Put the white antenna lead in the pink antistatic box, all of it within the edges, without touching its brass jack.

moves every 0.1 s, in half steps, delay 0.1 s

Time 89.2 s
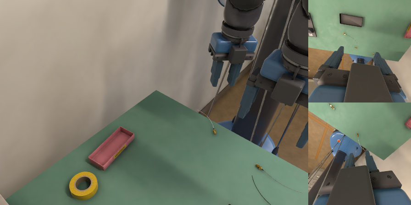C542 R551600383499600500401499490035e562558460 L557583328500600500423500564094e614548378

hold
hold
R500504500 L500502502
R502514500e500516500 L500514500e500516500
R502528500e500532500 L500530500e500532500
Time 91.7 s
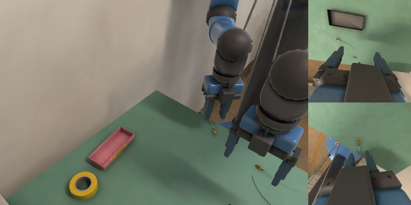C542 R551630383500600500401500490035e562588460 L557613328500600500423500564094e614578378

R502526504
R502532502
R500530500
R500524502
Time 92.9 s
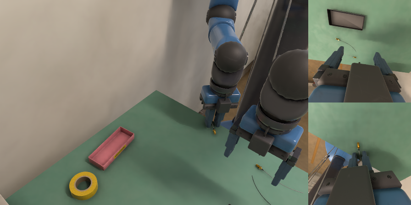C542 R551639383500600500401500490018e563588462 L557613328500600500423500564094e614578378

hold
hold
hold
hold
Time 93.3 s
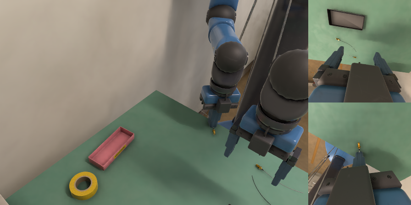C542 R551639383500600500401500490000e563588462 L557613328500600500423500564094e614578378

hold
R500496500
R500486500
R500470500
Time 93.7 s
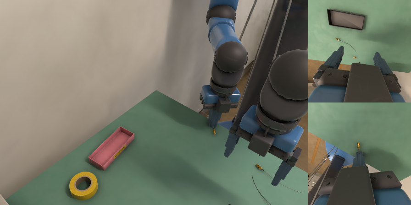C542 R551638383500600500401500490000e563588462 L557613328500600500423500564094e614578378

R500458500
R500452500
R500454500
R500466500
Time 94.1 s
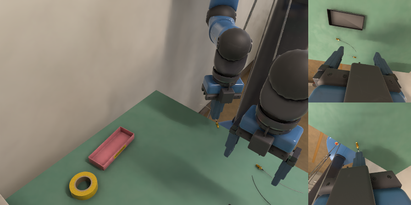C542 R551629383500600500401500490000e562588461 L557613328500600500423500564094e614578378

R500478500
R500490500
hold
hold
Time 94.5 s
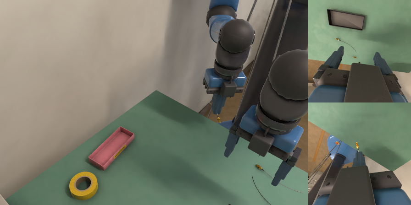C542 R551625383500600500401500490000e562588459 L557613328500600500423500564094e614578378

hold
hold
hold
hold
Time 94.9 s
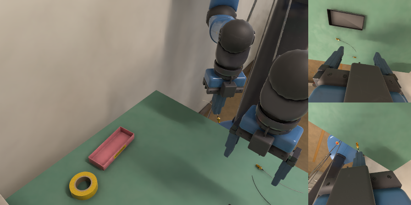C542 R551625383500600500401500490000e562588459 L557613328500600500423500564094e614578378

hold
hold
hold
R492496497
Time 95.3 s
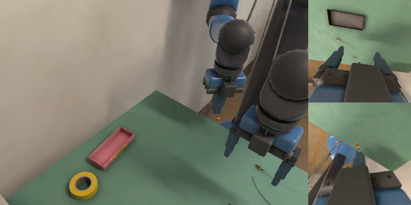C542 R551625383500600500401500490000e562588459 L557613328500600500423500564094e614578378

R481492493500502500500
R465486486500508500500
R448484477498514500500
R426482469498522500500
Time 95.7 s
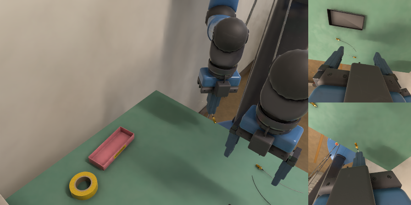C542 R545623381500600500400500494000e561587457 L557613328500600500423500564094e614578378

R409484464498530502500
R399486461496538502500
R397490459496544502500
R395492457496546502500
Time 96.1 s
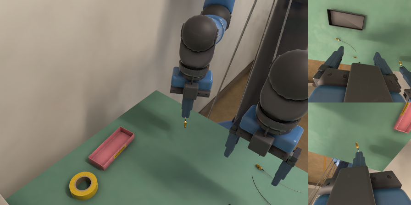C542 R525620373499600498402500519000e554584447 L557613328500600500423500564094e614578378

R393496457496548502500
R393500457494546500500
R395502457494544500500
R399506457496540502500
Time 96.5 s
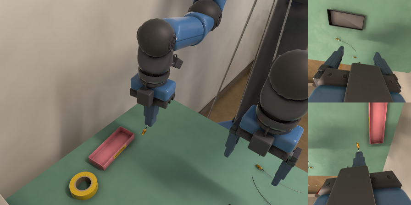C542 R498620362498600495417501555000e539575433 L557613328500600500423500564094e614578378

R405510460496532502500
R422512467496522502500
R438512474498514502500
R459510483
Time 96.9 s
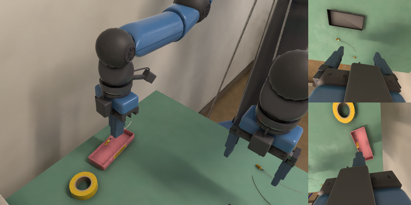C542 R482622355496600494428501569000e530566426 L557613328500600500423500564094e614578378

R477508490
R492504497
hold
hold
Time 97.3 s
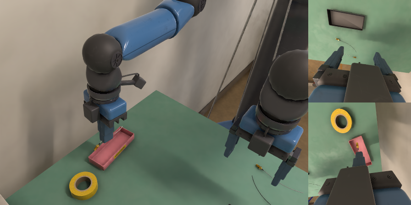C542 R477623353496600494429501570000e526560422 L557613328500600500423500564094e614578378

R500500500
hold
hold
hold
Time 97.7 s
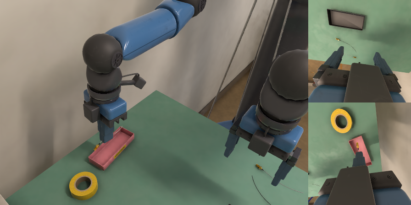C542 R477624353496600494429501570000e526561422 L557613328500600500423500564094e614578378

hold
R502506500
R502514500
R500526500
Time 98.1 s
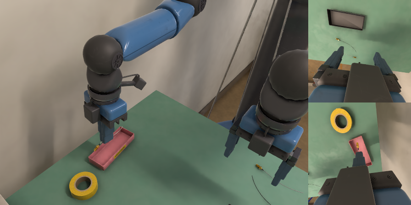C542 R477625353496600494429501570000e526561422 L557613328500600500423500564094e614578378

R500534500
R500534500
R502528502
R502526502500500500500
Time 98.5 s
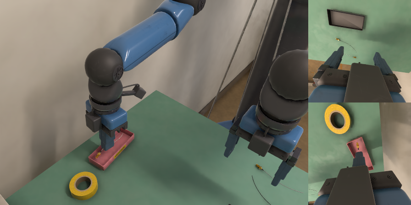C542 R477632353496600494429501570000e525559421 L557613328500600500423500564094e614578378

R502526502
R500520500
R500514500
R500508500
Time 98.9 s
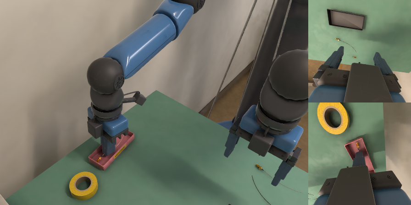C542 R477637354496600494429501570000e525558420 L557613328500600500423500564094e614578378

hold
hold
hold
hold
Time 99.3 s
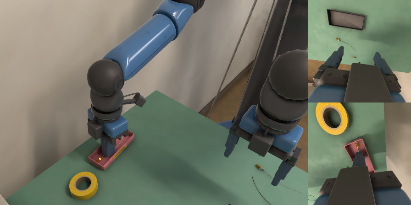C542 R477638353496600494429501570000e525558420 L557613328500600500423500564094e614578378

R500498502500500500510
hold
R500500500
hold
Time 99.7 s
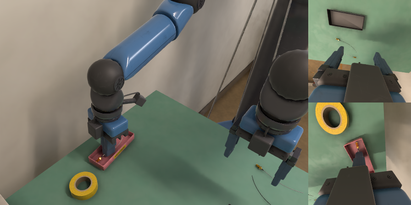C542 R477638354496600494429501570008e525558420 L557613328500600500423500564094e614578378

hold
hold
R500494500
R500486502
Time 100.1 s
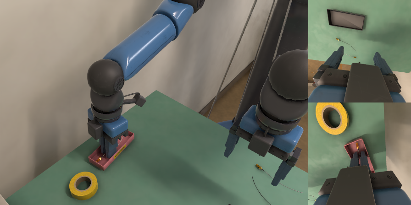C542 R477638354496600494429501570010e525558420 L557613328500600500423500564094e614578378

R500472502
R502454502
R502436502500500500531
R504422504
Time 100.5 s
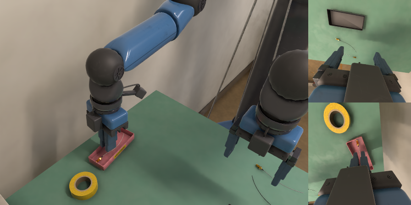C542 R477629354496600494429501570010e526560422 L557613328500600500423500564094e614578378

R504420504500500500540
R502430504500500500540
R502448504502500498540
R500466502502500498540
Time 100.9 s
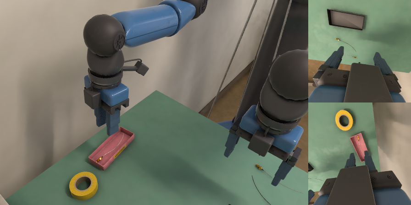C542 R478614355495600494429501570037e527562423 L557613328500600500423500564094e614578378

R500482500
hold
hold
R500498500
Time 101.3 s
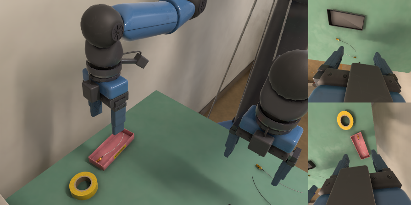C542 R478610355496600494429501570070e527562423 L557613328500600500423500564094e614578378

hold
hold
hold
hold
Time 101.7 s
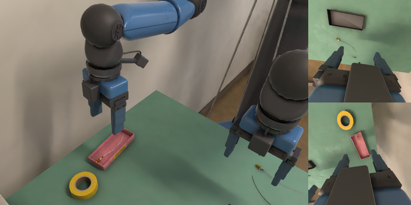C542 R478610355496600494429501570070e526561423 L557613328500600500423500564094e614578378

hold
hold
hold
hold
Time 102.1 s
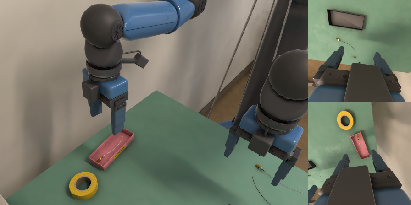C542 R478610355496600494429501570070e526561423 L557613328500600500423500564094e614578378

hold
hold
hold
hold
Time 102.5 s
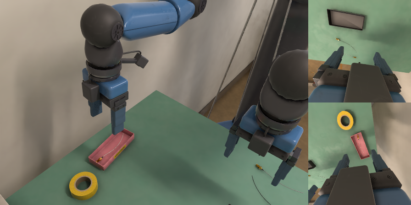C542 R478610355496600494429501570070e526561423 L557613328500600500423500564094e614578378

hold
hold
hold
hold
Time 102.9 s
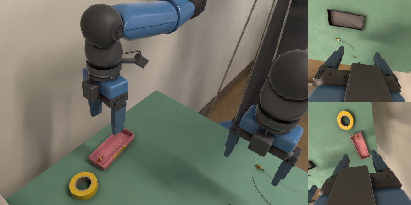C542 R478610355496600494429501570070e526561423 L557613328500600500423500564094e614578378

hold
hold
hold
hold
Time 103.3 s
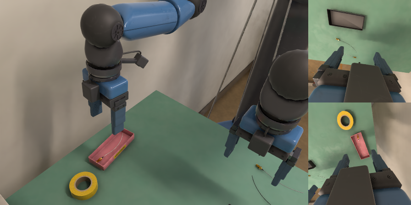C542 R478610355496600494429501570070e526561423 L557613328500600500423500564094e614578378

hold
hold
hold
hold
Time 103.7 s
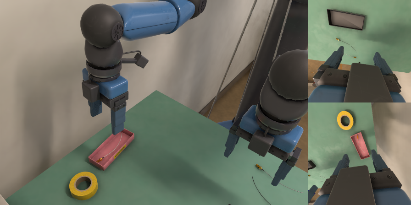C542 R478610355496600494429501570070e526561423 L557613328500600500423500564094e614578378

hold
hold
hold
hold
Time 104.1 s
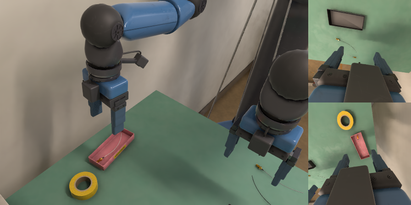C542 R478610355496600494429501570070e526561423 L557613328500600500423500564094e614578378

hold
hold
hold
hold
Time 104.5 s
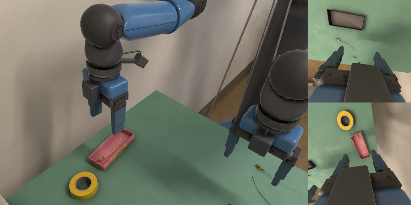C542 R478610355496600494429501570070e526561423 L557613328500600500423500564094e614578378

done
